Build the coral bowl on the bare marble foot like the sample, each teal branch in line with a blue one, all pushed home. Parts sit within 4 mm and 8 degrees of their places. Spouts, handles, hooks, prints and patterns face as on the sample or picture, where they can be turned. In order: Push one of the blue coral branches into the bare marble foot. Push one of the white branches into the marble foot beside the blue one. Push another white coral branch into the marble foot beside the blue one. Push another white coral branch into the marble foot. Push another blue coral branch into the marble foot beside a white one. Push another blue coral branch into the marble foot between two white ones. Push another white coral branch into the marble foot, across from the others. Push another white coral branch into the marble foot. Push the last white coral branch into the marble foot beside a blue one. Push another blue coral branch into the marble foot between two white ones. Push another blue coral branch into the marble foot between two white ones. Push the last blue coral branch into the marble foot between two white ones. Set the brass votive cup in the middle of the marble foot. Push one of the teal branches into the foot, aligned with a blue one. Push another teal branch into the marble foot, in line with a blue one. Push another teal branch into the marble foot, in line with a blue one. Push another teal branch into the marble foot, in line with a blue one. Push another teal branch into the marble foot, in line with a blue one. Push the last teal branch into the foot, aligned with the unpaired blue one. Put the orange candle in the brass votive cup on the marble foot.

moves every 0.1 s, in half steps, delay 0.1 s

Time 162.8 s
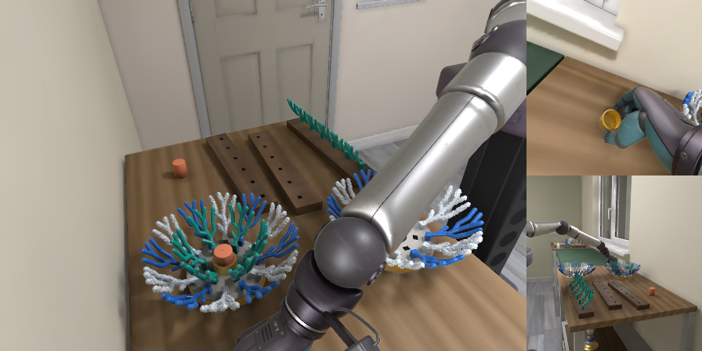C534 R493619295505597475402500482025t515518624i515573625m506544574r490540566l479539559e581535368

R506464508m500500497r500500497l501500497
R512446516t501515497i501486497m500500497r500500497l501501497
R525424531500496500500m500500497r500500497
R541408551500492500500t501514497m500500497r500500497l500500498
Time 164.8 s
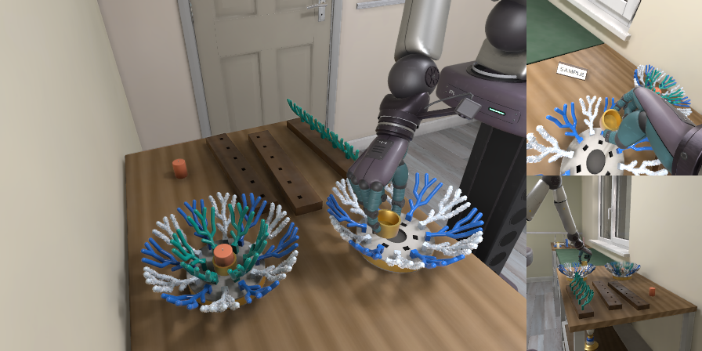C534 R547600361515597480421500439024t514519624i515572625m506545563r490543556l478541551e571474433

R548556557
R535540541500496500500
R521524525
R512512514
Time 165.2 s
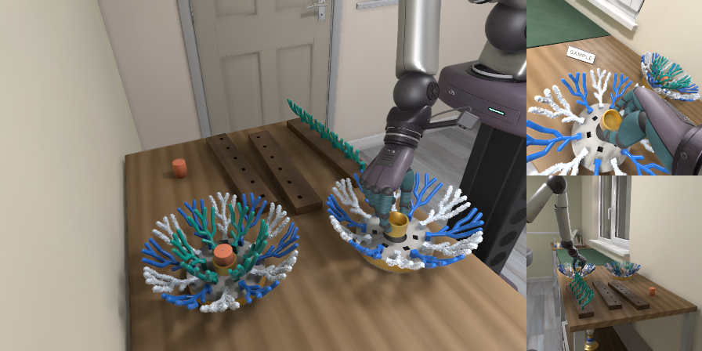C534 R555608370516597480423500436024t514519624i515572625m506545563r490543556l478541551e565480437

hold
hold
R502498502
hold
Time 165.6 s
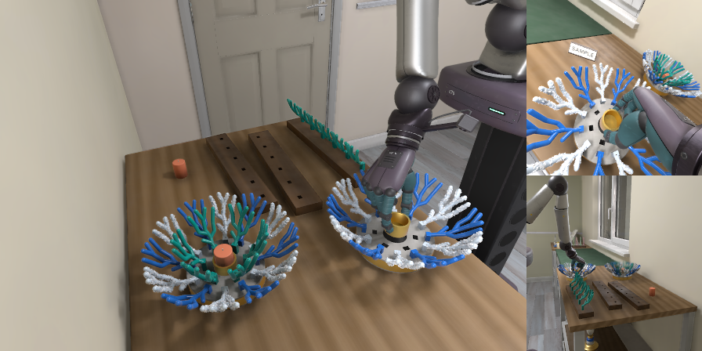C534 R556609371516597480423500436024t514519624i515572625m506545563r490543556l478541551e565480437

hold
R500502502
R500506502
R500512502
R502514502
R502516502
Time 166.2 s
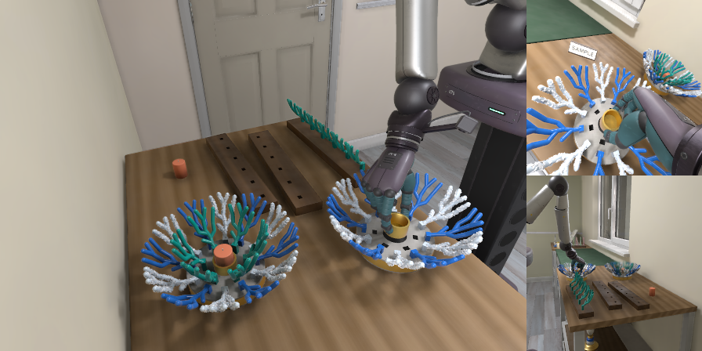C534 R555611371517597480423500436024t514519624i515572625m506545563r490543556l478541551e564482437

R502514502
R500514502
R500512502
R500510502
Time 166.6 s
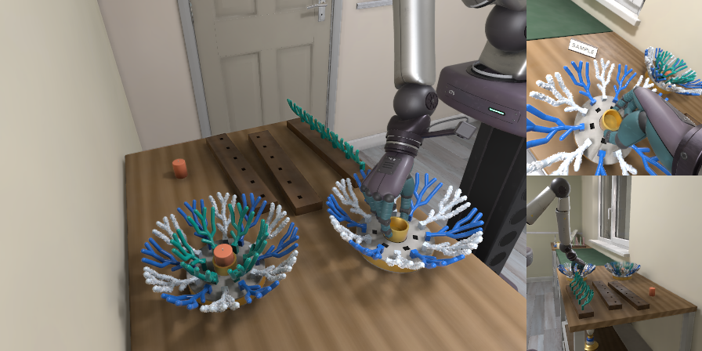C534 R556613371517597480423500436024t514519624i515572625m506545563r490543556l478541551e562484436

hold
hold
R502500502
hold
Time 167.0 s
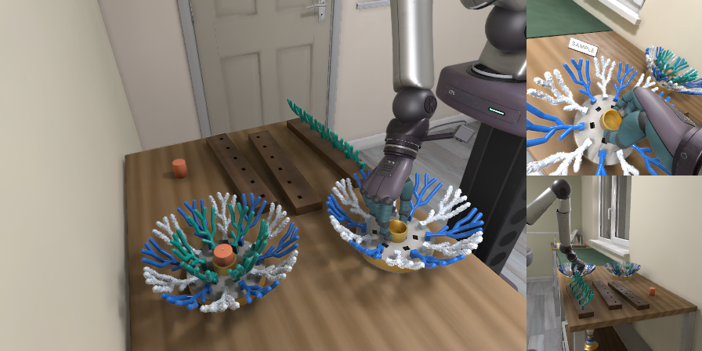C534 R555614371517597480423500436024t514520624i515572625m506545563r490543556l478541551e561485436

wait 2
Rt502514498
Rt502511498i502489498
Rt501504500i501496500
Rt500499500i500501500
Rt499497500i499503500
Rt499495500i499505500
Rt500494500i500507500m500499505r500498504l500500503
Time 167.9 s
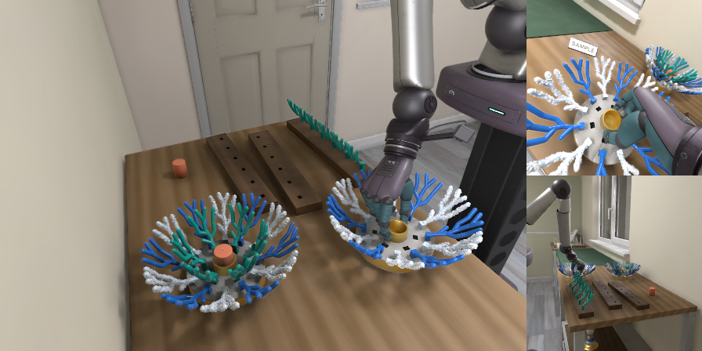C534 R556614371517597480423500436028t514517624i514575625m506545563r490543556l478541551e561485436

Rt501496500m500498507l500499503
Ri501503500m500498508r500498507l501498506
Rt501500500m500500506r500499504
Rm500501504r500500504l500500503
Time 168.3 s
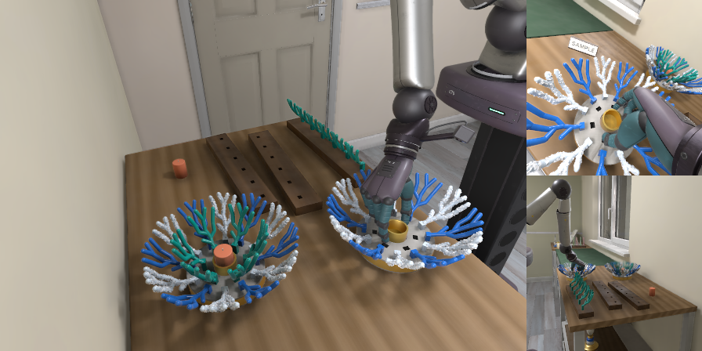C534 R556615371517597480423500436034t515513624i515581625m506543571r490541561l479540556e561485436

Rr500500502l500500502
Rm500500502r500500502l500500502
Rm500500501r500500502
hold
Rr500499501
hold
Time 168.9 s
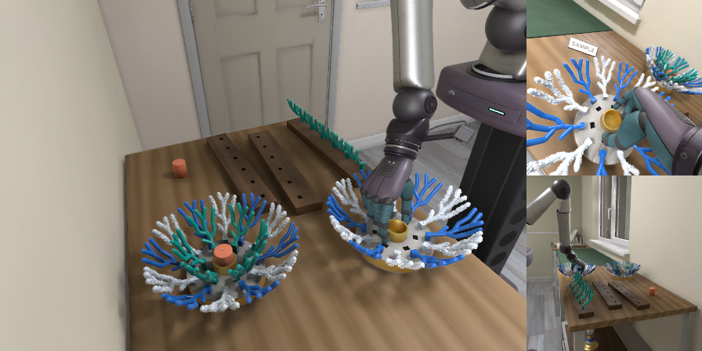C534 R556615371517597480423500436034t515513624i515581625m506543574r490540566l479539559e561485436

hold
R502500500
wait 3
R500490502
R500480504
R498464514498504500500
R497448532500510498500
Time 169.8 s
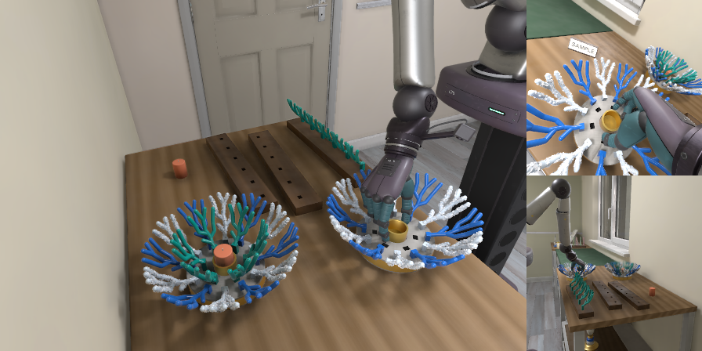C534 R555612371516597480423500436034t515513624i515581625m506543574r490540566l479539559e563483437

R490432560500520500500
R484422588500528500500t500506500i500494500
R479416619500538500500t500512500i500488500
R476416639500544500500t500512500i500488500
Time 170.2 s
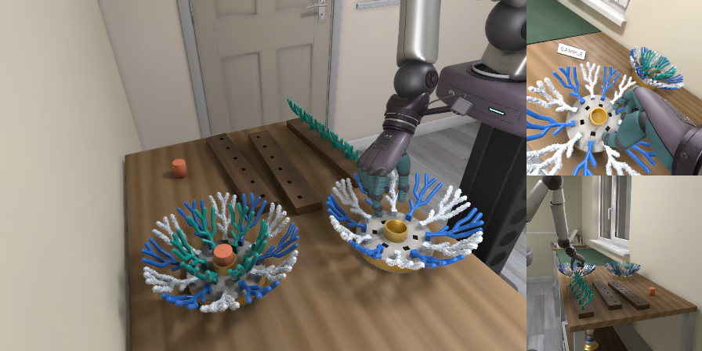C534 R553601383514597478415500447027t515518624i515575625m506543574r490540566l479539559e574472446

R474420653502550500500t500510500
R472428659502554500500t500502500i500495500
R472440663502562500500t500502500i500496500
R473454665502570500500i500498500
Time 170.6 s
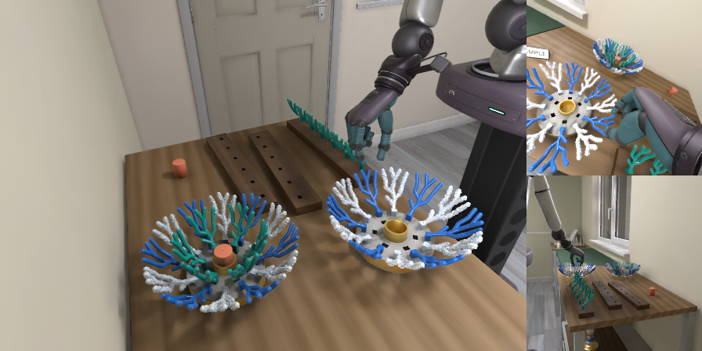C534 R548589407507597475404500473015t515526624i515567626m506543574r490540566l479539559e595461458

R473470667502580500500t501506499i501493499m500500499r500500499l500500499
R473484669502586500500t500502499i500497499m500501500r499500500l500499500
R469492673502590500500t500507499i500492498m500500499r500500499l500500499
R469498675504588500500t500499501i499503501m500500501r500500501l500500501
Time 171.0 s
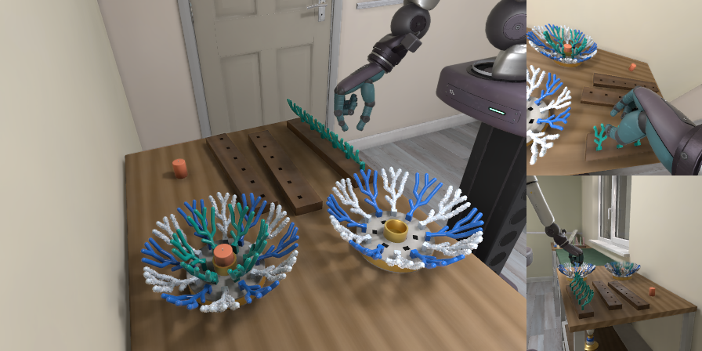C534 R543586433496597475401500517008t515530623i516562624m506544574r490540565l478539559e606456456

R467498677504586500500i499504501
R467498677504584500500t500497501e484502488
R467498677504582500500
R469502677504580498500
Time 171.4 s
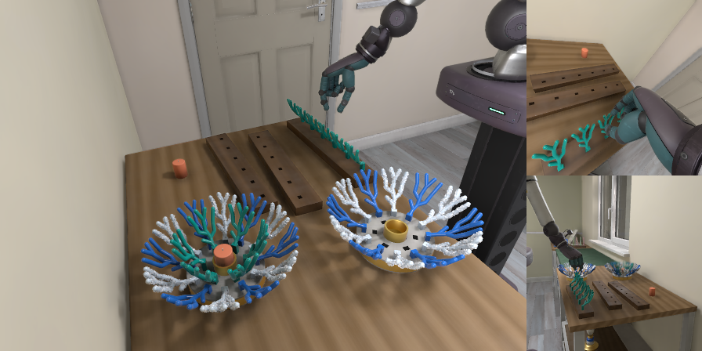C534 R537585460486597480419500559011t515529625i515565625m506544575r490540566l478539560e605456454

R469512671504574498500
R470524661502566498500
R472544647502556500500
R476560631504544500500
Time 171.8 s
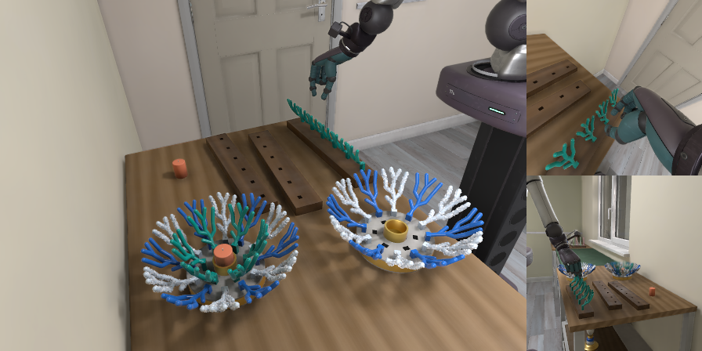C534 R532588485481597487446501584011t515529625i515565625m506544575r490540566l478539560e595460455

R479572609504534500500
R482574591502524500500
R488562566502516500500
R493548546502510500500
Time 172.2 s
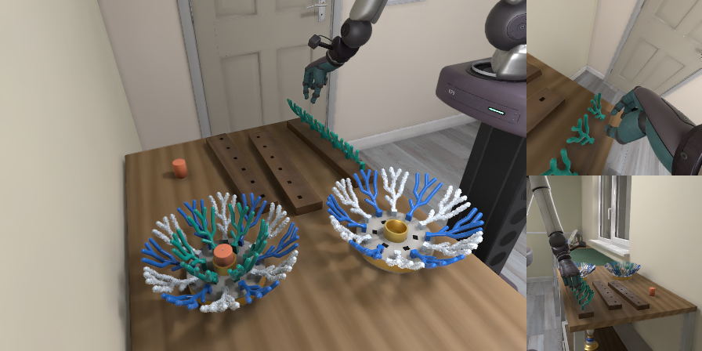C534 R529599501479597491460500592011t515529625i515565625m506544575r490540566l478539560e583469464

R497528526
hold
hold
hold
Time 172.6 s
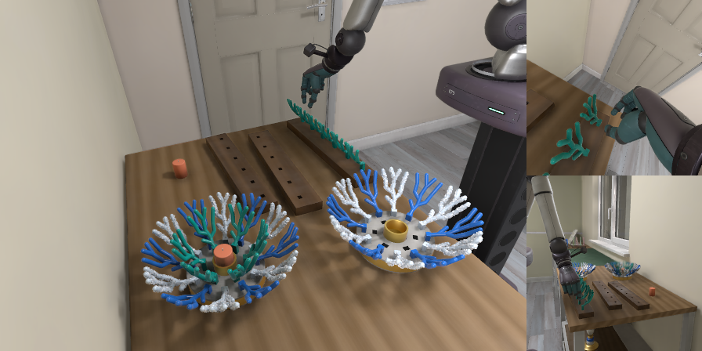C534 R528603505479597492462500592011t515529625i515565625m506544575r490540566l478539560e580472467

hold
hold
hold
R502498498
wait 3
R500506498
R496514496
R488526494498500500500
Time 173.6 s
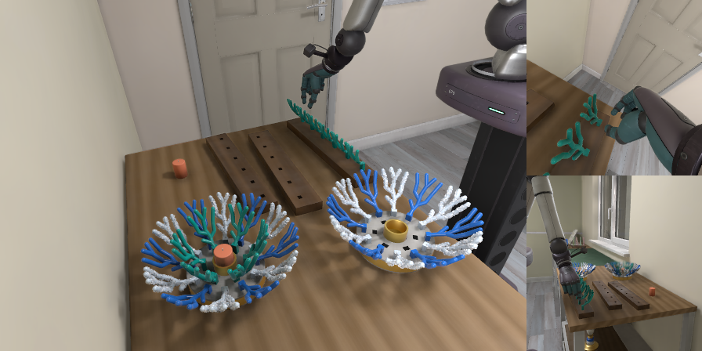C534 R528604504479597492462500592011t515529625i515565625m506544575r490540566l478539560e579472467

R484538492
R484544492
R488546494t500506500i501495500
R492538496
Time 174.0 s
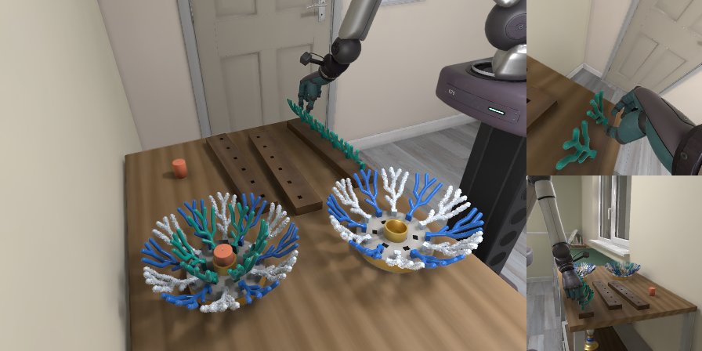C534 R525610503479597491462500592010t515529625i515564626m506544575r490540566l478539560e574477470

R498528498t500506500i501495500e487524520
Rt500505500i500495500e494514514
Rt500505500i500495500
Rt500503500i499500500
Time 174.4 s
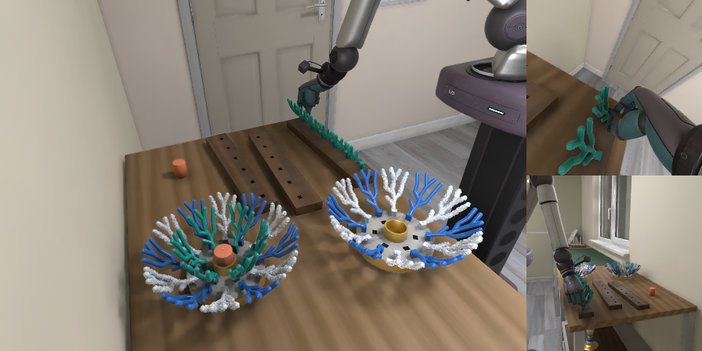C534 R524613503479597491462500592001t515536625i516559626m506544575r490540566l478539560e573480472

Rt500505498i501494498m500500499r500500499l501500499
Rt501510496i502489496m500500497r500500497l501500497
Rt501514494i503485494
Rt501513495m500500497r500500497
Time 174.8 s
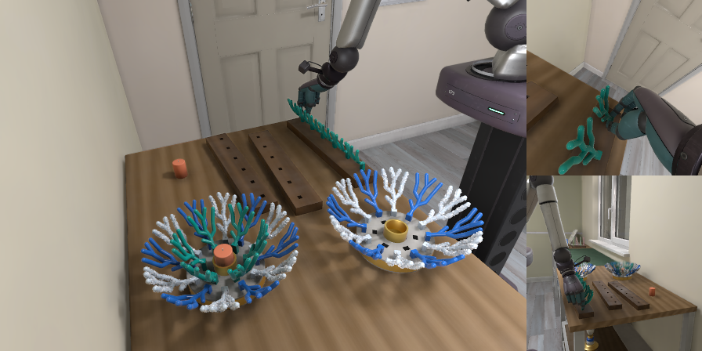C534 R525614503479597491462500592000t516537624i516558625m506544572r490540564l479539557e573480472

R502494500t501514496i502485495m500500497r500500497l501500498
R502484498m500500497r500500497l501501498
R502470498i502486495m500500497r500500497l501500498
R502456498t501514495m500500497r500500497l500500498
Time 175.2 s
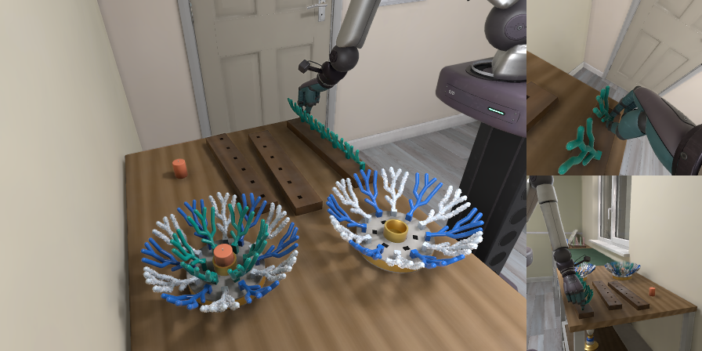C534 R525612503479597491462500592000t515537625i516558626m506544569r490540561l479540555e574479471

R504442490500494500500
R509430476500484500500m500500497r500501497l500500498
R517422452500468500500
R524418427500452502500m500500497l500501498
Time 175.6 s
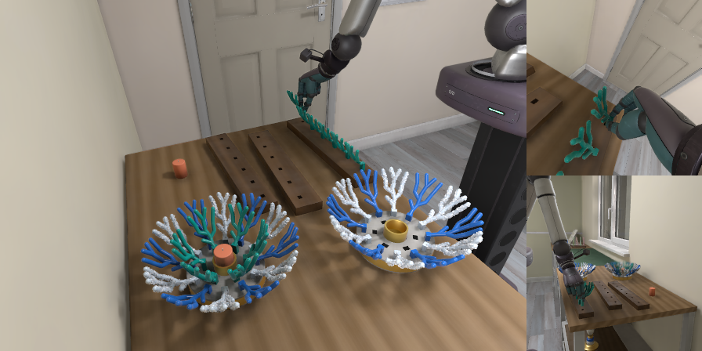C534 R525602500480597490456500590000t515537624i516558625m506544566r491540558l479540553e580471466

R533416399498434502500
R537416379498422502500t502514495m500501498r499501499
R539422375498418502500
R537430381500418502500r499502499l500501499
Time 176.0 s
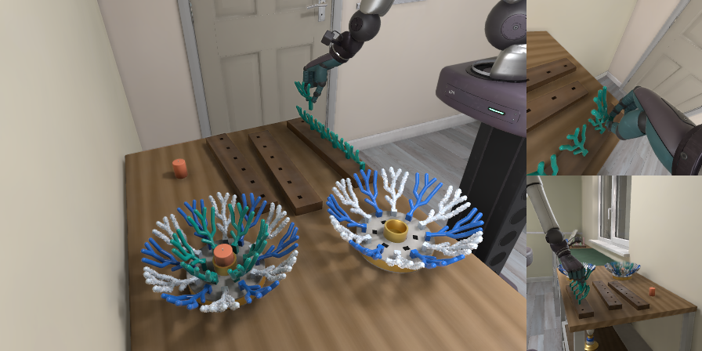C534 R530590483484597482426500567000t515537624i516558625m506545563r490541556l479541551e599461467

R535442389498420502500
R531452397498420502500
R529462403498420500500
R526472409498416502500
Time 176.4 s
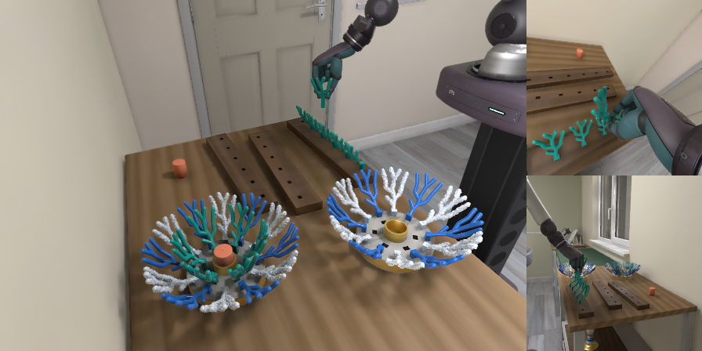C534 R536582465493597477405501530000t515537624i516558625m506545563r490542556l478542551e616460475

R524480411496410502500
R522486415496406504500
R520490417494406504500
R520492415494404504500
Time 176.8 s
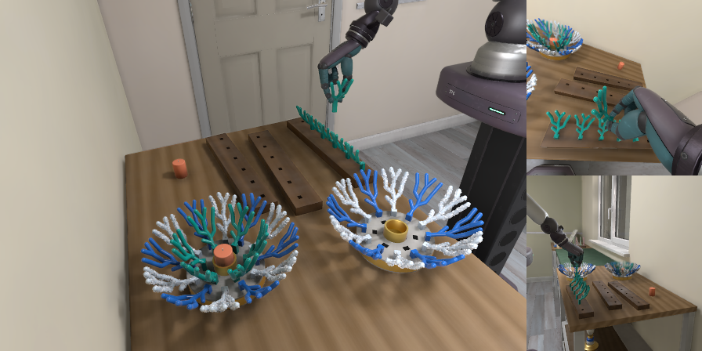C534 R540580452505597476402501482000t515537624i516558625m506545563r490543556l478542551e625472497

R522494409494404502500
R523496401496404500500
R527498393496404500500
R531500385498404498500
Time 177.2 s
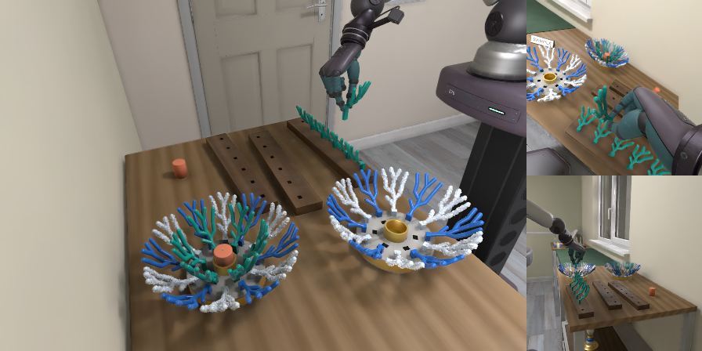C534 R544579437517596479424499435000t515537624i516558625m506545563r490543556l478542551e619491513

R533500379498404498500
R535498375498406498500
R536498371496406498500
R538498371498406498500
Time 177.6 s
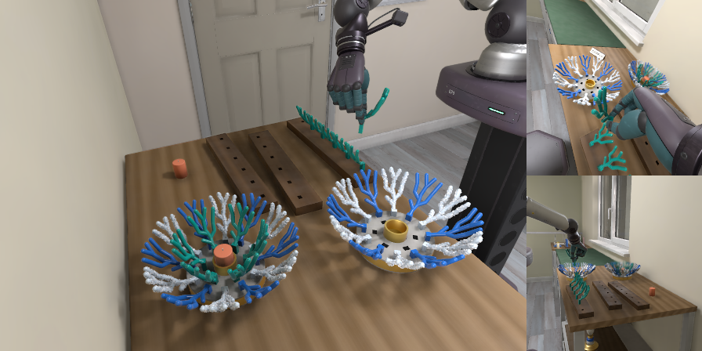C534 R550579418526596490466499406000t515537624i516558625m506545563r490543556l478542551e597502513

R538500371498404498500
R538500371498404498500e333558401
R538500371498404498500e339556378
R541502373500406498500e350552358
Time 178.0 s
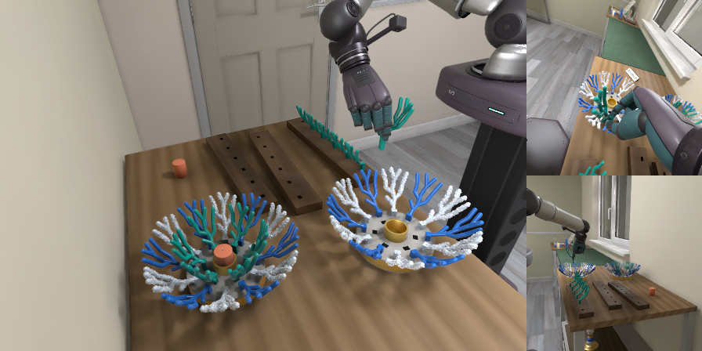C534 R555580399529596503517498402000t515537624i516558625m506545563r490543556l478542551e571511500

R541506377500410498500e366548344
R537522391500422498500t503514495r500501500
R532544411500436498500
R522572439500454498500
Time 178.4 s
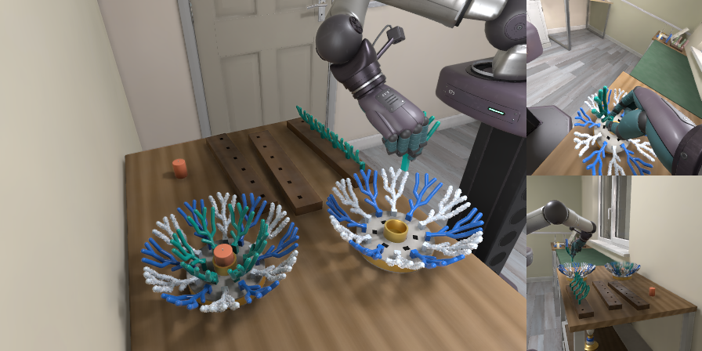C534 R561582382526595516558498419000t516537624i516558625m506545563r490543556l478542551e552518477

R515596462500470500500
R509606482e473564457
R506604492
R504584498
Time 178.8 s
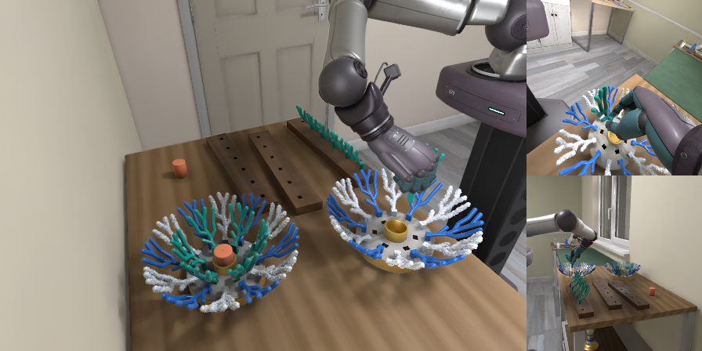C534 R562598377524595520568498427000t516537624i516558625m506545563r490543556l478542551e547527468

R502562500
R502536502
hold
hold
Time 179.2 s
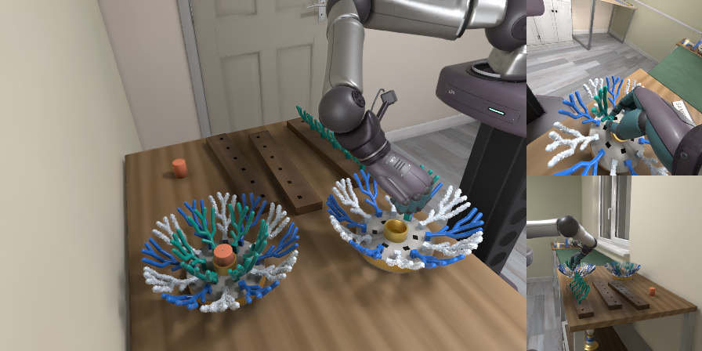C534 R562606377524595519568498427000t516537624i516558625m506545563r490543556l478542551e546531467

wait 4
R500498502
hold
hold
R500502502500500502500
R500506502500498504500
R500510504
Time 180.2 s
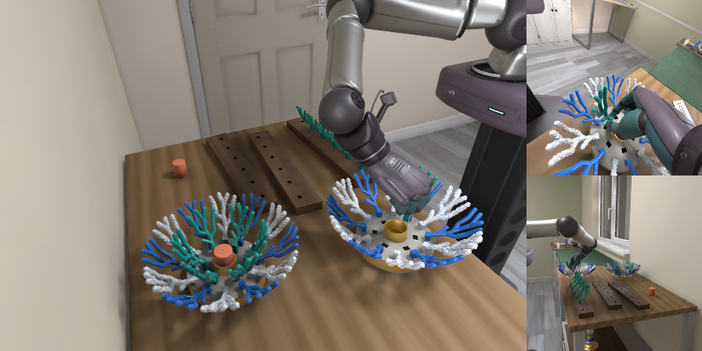C534 R562606377523595519568498427000t516537624i516558625m506545563r490543556l478542551e546531467

R500514502500498504500
R500514502
R502516502
R502512502
